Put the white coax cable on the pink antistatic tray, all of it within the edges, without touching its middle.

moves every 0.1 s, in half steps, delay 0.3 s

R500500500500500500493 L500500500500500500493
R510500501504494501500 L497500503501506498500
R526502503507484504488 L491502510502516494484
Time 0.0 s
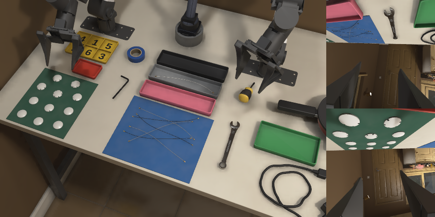C554 R413726457483541410598513488075 L552711426443555439571495430075

R544500505511474505500 L485504519501526490500
R560496507514466508490 L478508527502534486489
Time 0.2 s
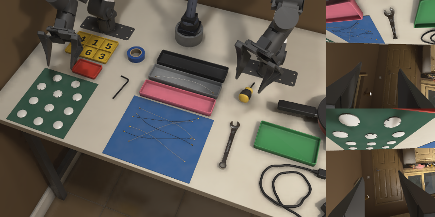C554 R413726457484541410598513488068 L552711426443555439571495429068

R573494507516462508500 L472510534502538484500
R579498506518460511489 L472510534502540484490
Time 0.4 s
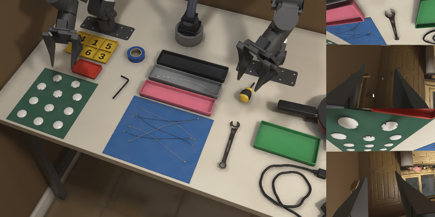C554 R416727458488544411599514494057 L551711427441557443566494425057

R581502505518460509500 L472512534500540484500
R583502507518460509490 L474514535500540484489
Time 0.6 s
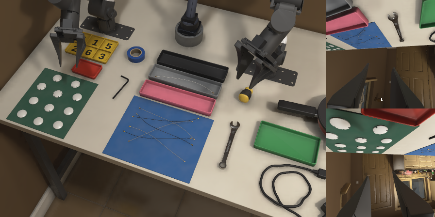C554 R422727459497548412598517506047 L549712430438560450557492418046

R583502507518460509500 L474516535502540484500
R580502509518460509490 L477516533502540484491
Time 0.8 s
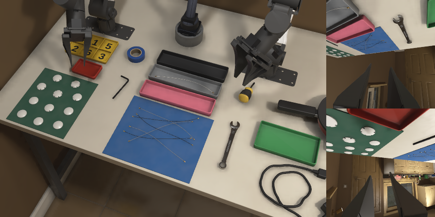C554 R429727459507553416596519519036 L546714433435564458546490412036

R578504510518460509500 L475518531502540484500
R573504513518460511500 L475520531502542484500
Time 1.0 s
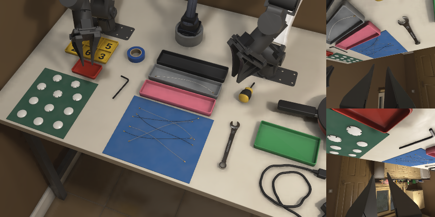C554 R437727460516558420592520533026 L544715436434568467534488407025

R573506513518460511500 L477520531502540484500
R572506511518462511500 L480522530502540484500
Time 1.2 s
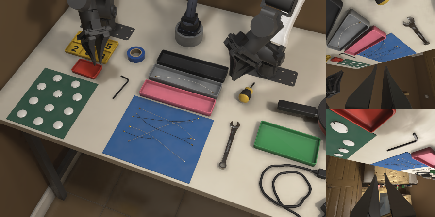C554 R445727461524563426587520545016 L541717439434571476521487403016

R577508508518462509500 L482524528502540484500
R574508509518460509500 L485526527502540484500
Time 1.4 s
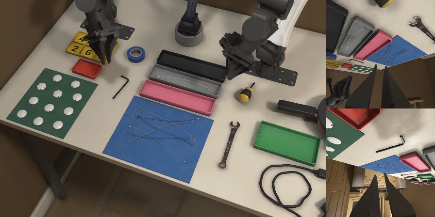C554 R452728462531568434579520557016 L539719441435575485508487401016

R576510512518460511500 L485528525502540484500
R576510512518460511500 L486528523502542484500
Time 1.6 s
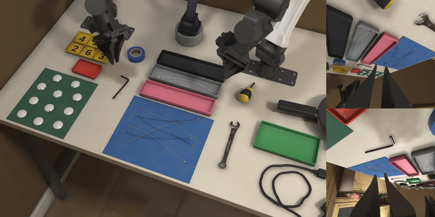C554 R459729463537573442571518568016 L537721444438578494495488401016

R577510512520460509500 L486530521502540484500
R574512511520462509500 L487534519502540484500
